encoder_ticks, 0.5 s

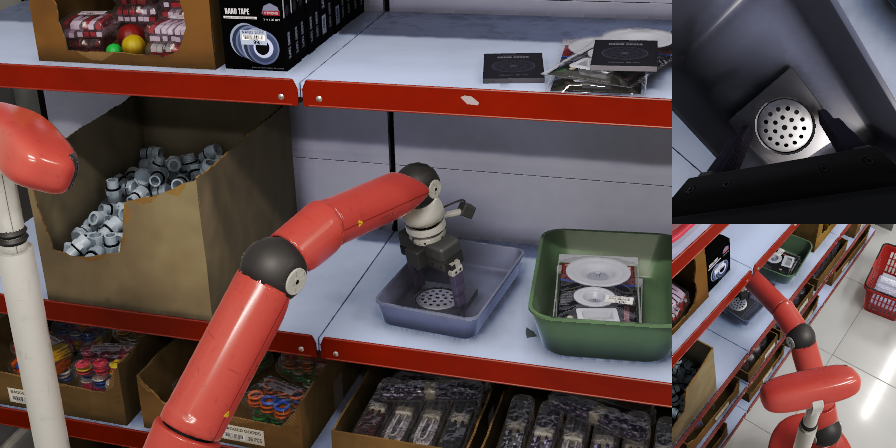R joints -14 34 11 60 -8 75 9, 658 212 30, 20 5 -98, 26 -97 0, 92. Torso joints 155. Camera -219 -1343 981, 37 83 -41, 90 -43 -6
1892,2434,2176,2728,1957,2901,2147,92,155

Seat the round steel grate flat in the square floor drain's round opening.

1890,2398,2177,2659,1963,3004,2140,92,155
